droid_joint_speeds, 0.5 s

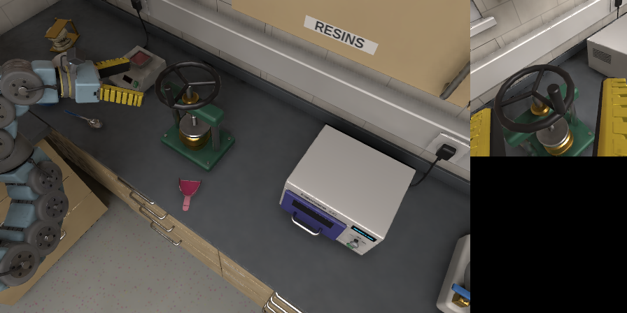R joints -36 11 10 34 -44 -39 -159, 701 72 406, 81 -45 -39, -49 -87 -1, 90. Torso joints 461. Base. Camera 403 -417 928, 43 30 -85, 58 -82 0

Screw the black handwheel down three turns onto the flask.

[-0.01, 0.01, -0.01, 0.00, -0.03, 0.00, -0.03, 0.02, 0.000, 0.000, 0.000, 0.000]
